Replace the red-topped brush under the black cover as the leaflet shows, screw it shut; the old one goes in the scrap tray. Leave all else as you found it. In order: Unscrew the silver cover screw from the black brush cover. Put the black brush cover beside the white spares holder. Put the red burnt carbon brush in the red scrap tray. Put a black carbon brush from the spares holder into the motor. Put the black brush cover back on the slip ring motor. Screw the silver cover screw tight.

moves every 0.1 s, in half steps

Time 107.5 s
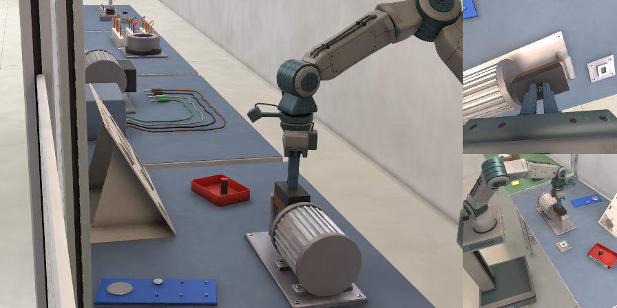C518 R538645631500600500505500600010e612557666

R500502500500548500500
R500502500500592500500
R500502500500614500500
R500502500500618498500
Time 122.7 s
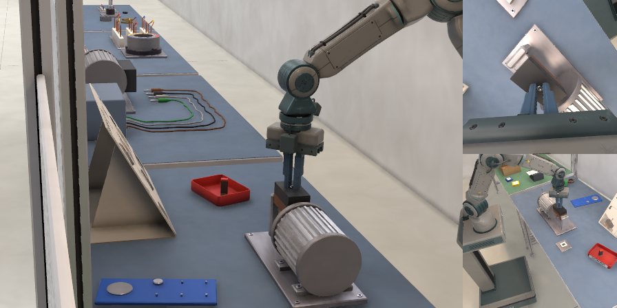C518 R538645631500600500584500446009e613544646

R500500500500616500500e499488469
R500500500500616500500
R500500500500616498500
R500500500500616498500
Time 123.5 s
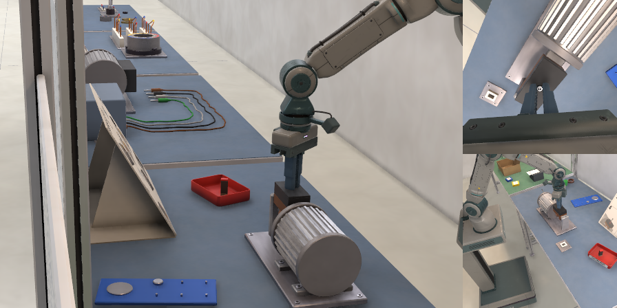C518 R538645631500600500440500420009e613540632

R500502500500616500500
R500500500500616500500
R500500500500618500500
R500500500500618500500
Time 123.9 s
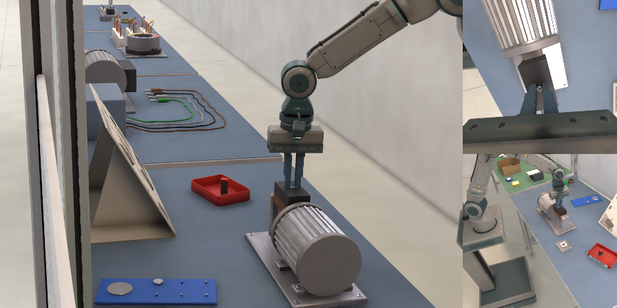C518 R538646631500600500400500494010e612540626

R500500500500616500500
R500500500500616500500e499500479
R500500500500616500500
R500500500500590500500
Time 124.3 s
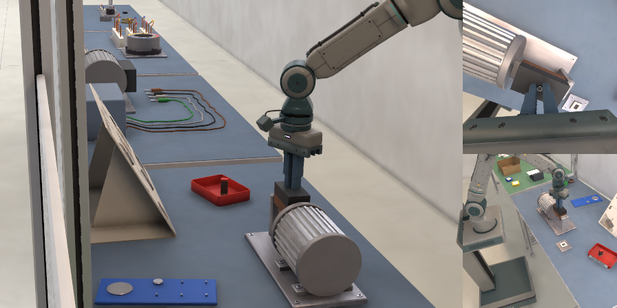C518 R538646631500600500438500578009e612540620

R500500500500544500500
hold
hold
R500500500500500500516
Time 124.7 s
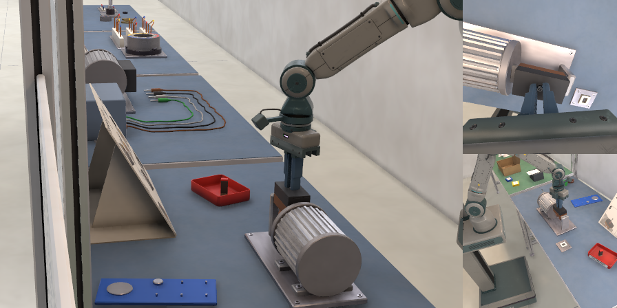C518 R538646631500600500447500585009e611540619

hold
hold
hold
R500496500500500500540
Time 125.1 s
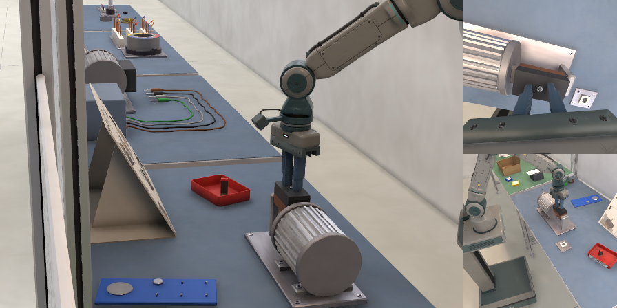C518 R538646631500600500447500585040e611540619

R500474500500500500540
R500448500500500500515
R502438500
R502444500
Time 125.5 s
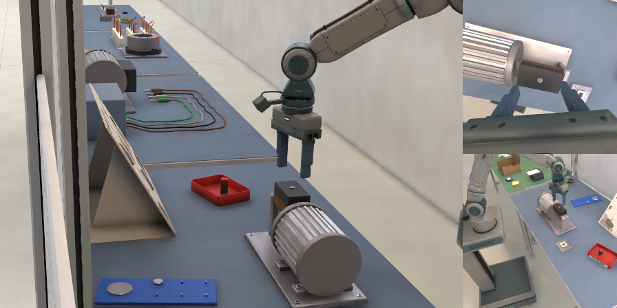C518 R538635631500600500447500585070e615537619

R500468500
hold
hold
R500500500
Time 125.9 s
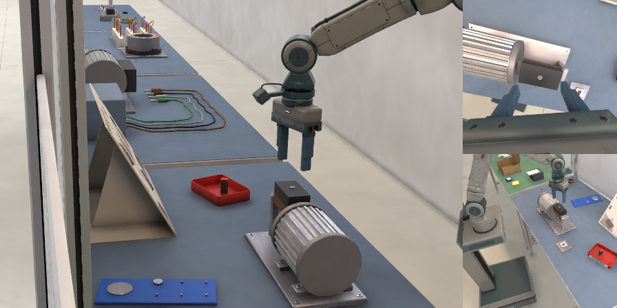C518 R538633631500600500447500585070e617536618

hold
hold
hold
hold
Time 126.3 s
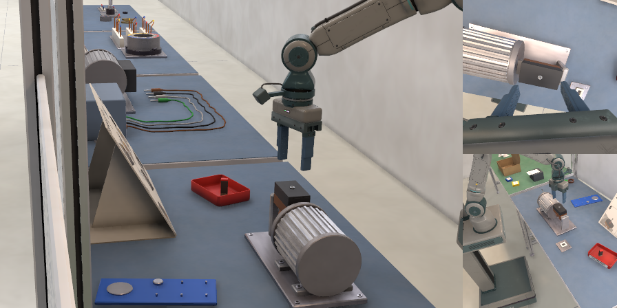C518 R538632631500600500447500585070e617536618

hold
hold
hold
hold
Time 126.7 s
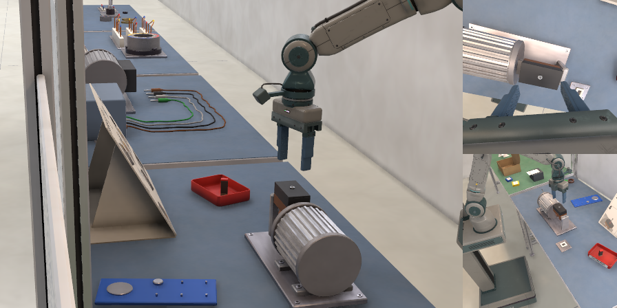C518 R538632631500600500447500585070e617536618

done
